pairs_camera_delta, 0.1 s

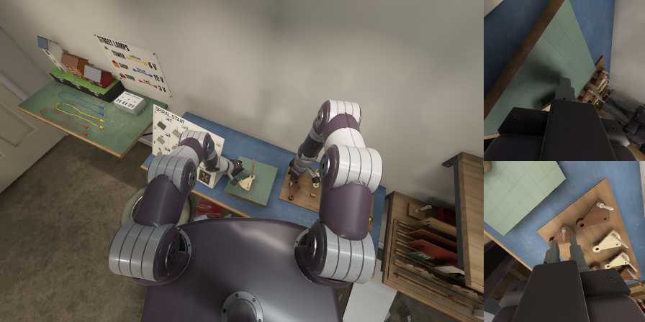R 251 78 970, 0 50 87, 72 -60 34, 24. L 20 61 1049, 66 23 72, 71 -51 -49, 0. Base. Camera 1004, 0 -50 -87

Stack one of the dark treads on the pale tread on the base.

R: position x=-1 y=+4 z=+8 | L: position x=+1 y=+3 z=+1 grip=+1
